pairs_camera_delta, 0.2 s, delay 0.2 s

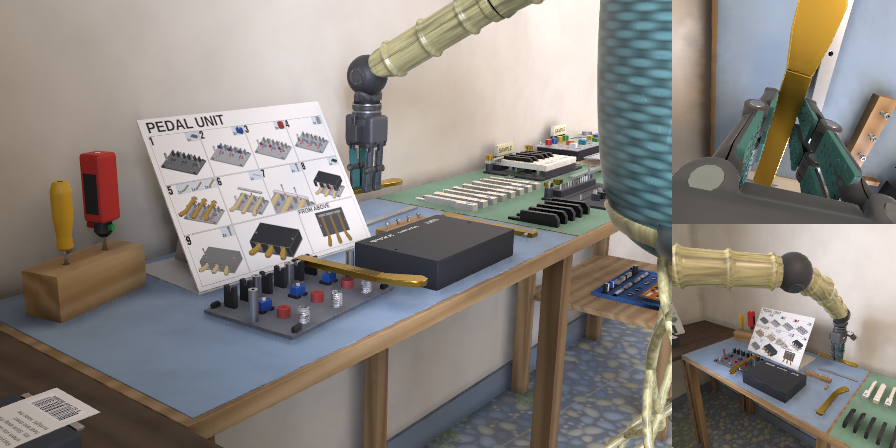R 65 -93 1740, -1 97 26, 71 19 -68, 24. Camera 432, 0 -97 -26

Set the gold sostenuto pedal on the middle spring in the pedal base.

position x=+74 y=+2 z=-66 rotation rx=-0.4 ry=+8.5 rz=+2.4 grip=-9
